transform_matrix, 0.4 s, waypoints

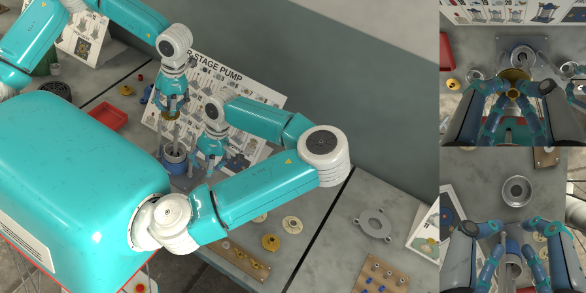R 330 -172 145, -7 1 -100, -57 82 5, 38, tips 0 -26 123, 26 0 124, 0 26 123, -25 0 123. L 362 -11 237, 0 1 -100, 72 -69 0, 14, tips 0 14 122, 13 0 122, 0 -14 122, -14 0 122. Base. Camera -299 -506 1004, 61 30 -74, 56 -82 13
right matrix: -0.821 -0.566 -0.072 0.330 -0.568 0.823 0.007 -0.172 0.055 0.047 -0.997 0.145; gripper: 0.038; thumb: 0.000 -0.026 0.123; index: 0.026 0.000 0.124; middle: 0.000 0.026 0.123; ring: -0.025 0.000 0.123
left matrix: 0.695 0.719 0.002 0.362 0.719 -0.695 0.007 -0.011 0.006 -0.004 -1.000 0.237; gripper: 0.014; thumb: 0.000 0.014 0.122; index: 0.013 0.000 0.122; middle: 0.000 -0.014 0.122; ring: -0.014 0.000 0.122
base: 0.000 0.000 0.000

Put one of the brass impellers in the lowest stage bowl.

right matrix: -0.857 -0.515 -0.008 0.313 -0.515 0.857 0.007 -0.191 0.003 0.010 -1.000 0.081; index: 0.026 0.000 0.123; ring: -0.026 0.000 0.123
left matrix: 0.696 0.718 -0.007 0.360 0.718 -0.696 0.009 -0.038 0.002 -0.011 -1.000 0.225; gripper: 0.000; thumb: 0.000 0.009 0.120; index: 0.008 0.000 0.120; middle: 0.000 -0.007 0.119; ring: -0.008 0.000 0.119
